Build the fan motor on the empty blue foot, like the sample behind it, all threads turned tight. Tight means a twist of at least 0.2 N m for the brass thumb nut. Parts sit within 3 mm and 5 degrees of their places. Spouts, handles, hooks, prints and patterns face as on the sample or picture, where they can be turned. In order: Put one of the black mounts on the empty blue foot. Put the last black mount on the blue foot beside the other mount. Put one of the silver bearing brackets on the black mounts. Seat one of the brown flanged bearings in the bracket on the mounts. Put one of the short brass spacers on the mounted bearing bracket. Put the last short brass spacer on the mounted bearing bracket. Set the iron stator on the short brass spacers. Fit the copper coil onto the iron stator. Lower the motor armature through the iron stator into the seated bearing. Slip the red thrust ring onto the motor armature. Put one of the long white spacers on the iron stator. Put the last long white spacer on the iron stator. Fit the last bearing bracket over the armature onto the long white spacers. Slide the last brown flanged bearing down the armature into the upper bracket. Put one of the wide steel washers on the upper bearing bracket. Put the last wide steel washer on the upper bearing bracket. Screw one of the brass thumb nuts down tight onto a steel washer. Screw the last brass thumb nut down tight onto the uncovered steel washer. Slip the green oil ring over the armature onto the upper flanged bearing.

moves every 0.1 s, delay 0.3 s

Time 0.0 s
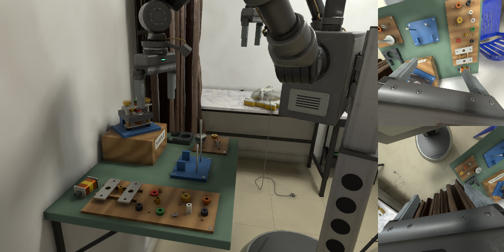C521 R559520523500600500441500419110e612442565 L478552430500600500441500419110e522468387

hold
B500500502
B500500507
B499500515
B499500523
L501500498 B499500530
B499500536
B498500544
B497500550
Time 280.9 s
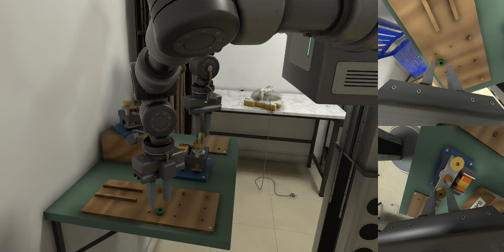C521 R510585450500600500407500463024e506477498 L483602385500600500578500562028e500496338

R500501500500558500500e497510507
R500501500500558500500
R500501500500558500500
R500500500500558500500
R500500500500558500500e499508504
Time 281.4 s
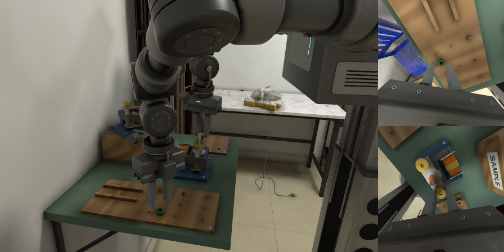C521 R510585450500600500417500555024e505482501 L483602385500600500578500562028e500496338

R500500500500557500500
R500500500500557500500
R500500500500557500500
R500500500500557500500
R500500501500557500500e499509504
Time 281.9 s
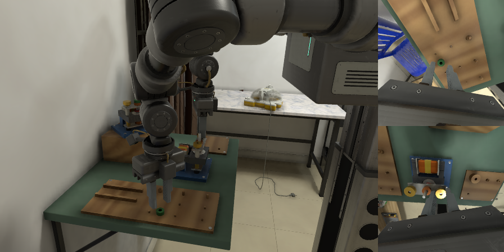C521 R510585450500600500499500600024e504486503 L483602385500600500578500562028e500496338

R500500500500554500500e500497500
R501500500500537500500
Re501493496
R501500500500503500500
hold
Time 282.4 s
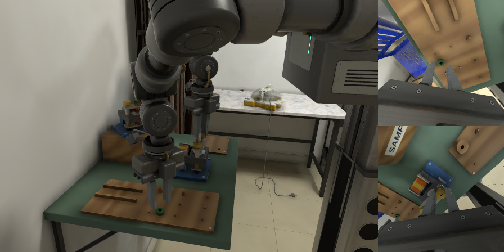C521 R510585451500600500581500559023e504490505 L483601385500600500578500562028e500496338

hold
R501500500500477500510
R501500500500454500508
R501500500500439500500
R500500500500439500500e502487494
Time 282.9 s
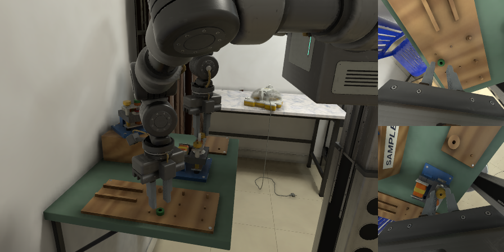C521 R510585451500600500588500547022e504488505 L483602385500600500578500562028e500496338

R499500500500438500500
R500500500500438500500
R500499500500438500500
R500500500500438500500e502488495
R500499500500438500500
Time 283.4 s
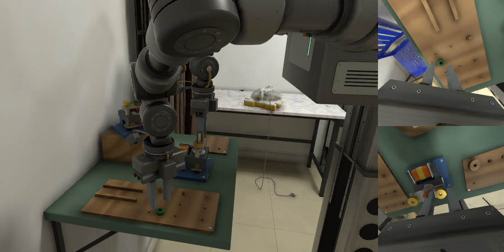C521 R510585451500600500517500598030e505484502 L483602385500600500578500562028e500496338

R500500500500438500500
R501500500500439500500e503488493
R500500501500443500500
R500500500500461500500
R500500500
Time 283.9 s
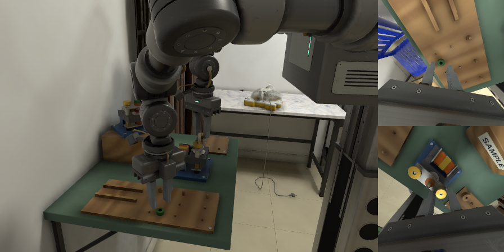C521 R510585450500600500423500564030e506479499 L483602385500600500578500562028e500496338

hold
hold
R500500500500500500484
hold
hold
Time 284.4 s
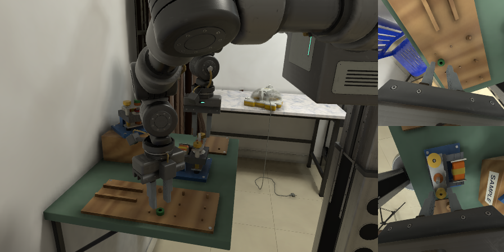C521 R510585451500600500401500515030e507476497 L483602385500600500578500562028e500496338

hold
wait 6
R500498500
R500497500500504500500
R500497500500521500500
R500497500499542500500
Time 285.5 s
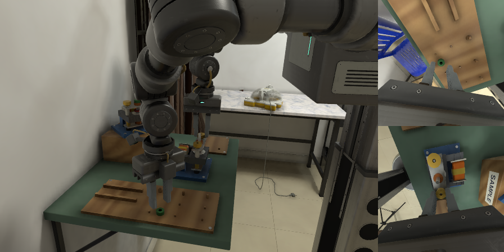C521 R510585450500600500401500515022e506476497 L483602385500600500578500562028e500496338

R500497500499555500500e498506508
R500497500500558500500
R500497501501558500500
R500498500500558500500
R500499500500558500500
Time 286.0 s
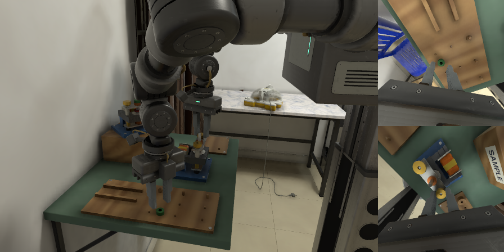C521 R510585450500600499423501563024e506478500 L483602385500600500578500562028e500496338

R500499501500558500500e499508503
R501499500500558500500
R501500500500558500500
R501500500501558500500
R500500501500557500500
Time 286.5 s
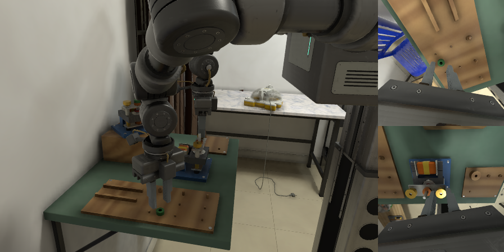C521 R510584450500600500508500600024e505483502 L483602385500600500578500562028e500496338

R500500501500557500500e499508503
R500500501500555500500
R501500500501536500500
R501500500500516500500
hold
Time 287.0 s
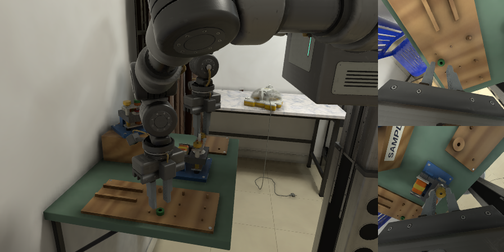C521 R510584451500600500587500550024e504488505 L483602385500600500578500562028e500496338

hold
R501500500500500500510
R501500500500500500509
R500500500
hold
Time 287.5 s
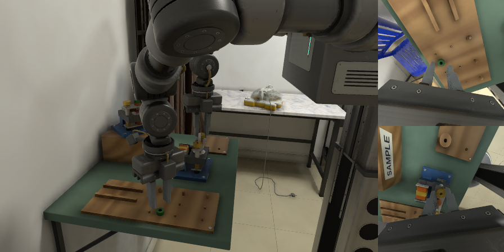C521 R510584451500600500596500529022e504489505 L483602385500600500578500562028e500496338

hold
hold
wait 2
R500495500
R501490501
R502489506
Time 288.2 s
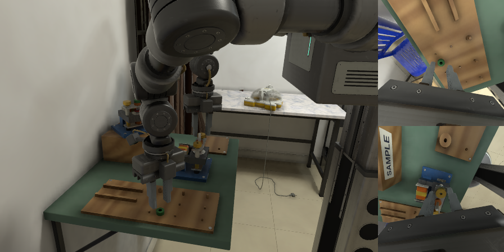C521 R510584451500600500596500529031e504489505 L483602385500600500578500562028e500496338

R503491514500500500529
R506494529
R508495542
R510497551
R511497555e509494551 L500500501
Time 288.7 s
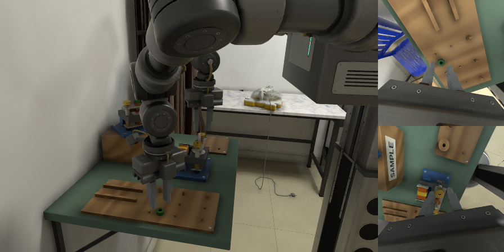C521 R511580454500600500596500529031e504486508 L483602385500600500578500562028e500496338

R512498556e512494554 L500503500
R512497555e516495553 L500507500
R510498549e517497549 L500512500
R508498541 L500515500
R506498529 L500512500
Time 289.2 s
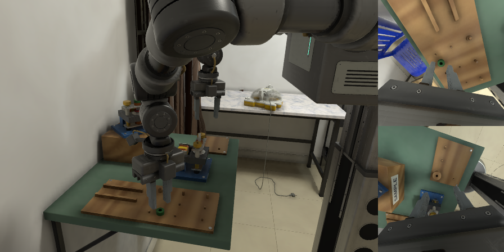C521 R516579479500600500596500529060e507484531 L483602385500600500578500562028e500497338

R504499518 L500509500
R502499508
hold
hold
L500500500500500500482
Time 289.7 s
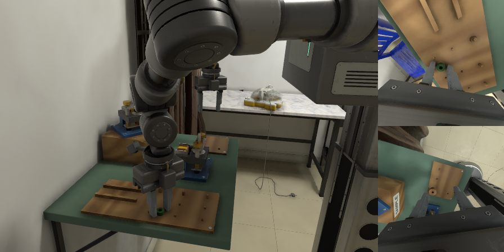C521 R519578495500600500596500529060e514483549 L483608385500600500578500562028e499501339

hold
hold
hold
hold
hold
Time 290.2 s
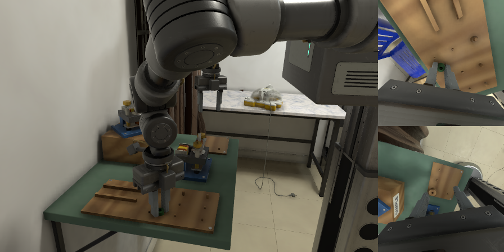C521 R519578495500600500596500529060e515483550 L483608385500600500578500562018e499501339

L500494500
L501487501
L503475506
L506467514500501500500
L512466526500503500500
L517469538499504500500e490479526
L520474544499504499500e488482536
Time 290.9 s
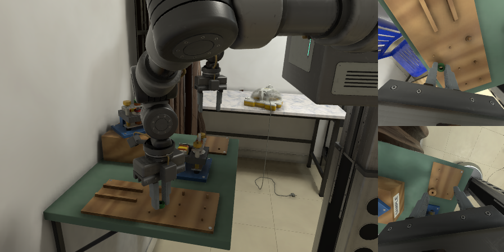C521 R519578495500600500596500529060e515483550 L483603386500600500578500562017e499498339

L520476547500504499500e488481540
L521478546500504499500
L521477547500504500500
L522478546500504500500
L521477547500504500500
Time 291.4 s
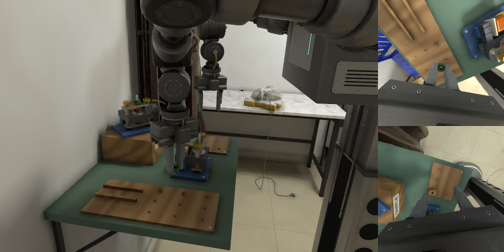C521 R519578496500600500596500529060e515483550 L492588406500600500582500557017e495488351

L520477547500504500500
L520479546500504500500
L518481540500504500500
L515484533500503500500e504486531
L511488523501502500500e505489522
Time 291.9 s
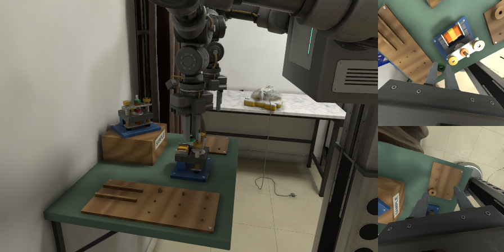C521 R519578495500600500596500529060e514483550 L502576428500600500586500551017e492480373

L507493514
L504496506
L501499502
hold
hold
